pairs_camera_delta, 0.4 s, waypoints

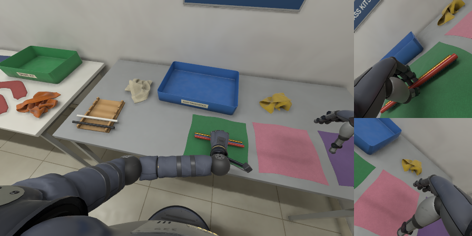R 505 55 485, 0 62 79, 22 -77 60, 96, tips 15 -12 123, 21 106 124, 4 106 125, -13 107 122, -28 104 102. L 209 114 700, 10 24 97, -29 93 -20, 8, tips 15 -36 125, 21 -59 125, 4 -58 125, -12 -56 121, -28 -55 110. Base. Head 10 52. Camera 649, 0 -61 -79

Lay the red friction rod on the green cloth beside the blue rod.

R: position x=+0 y=-1 z=+0 | L: position x=+0 y=+1 z=+1 grip=-8 thumb thumb_x=-1 thumb_y=-13 thumb_z=-4 index index_x=-1 index_y=+8 index_z=-3 middle middle_x=+0 middle_y=+3 middle_z=-1 ring ring_x=+0 ring_y=+3 ring_z=-1 little little_x=+0 little_y=+0 little_z=+0 | base forward=+0 left=+0 turn_left=-0.1 | head pan=+0.1 tilt=+0.0
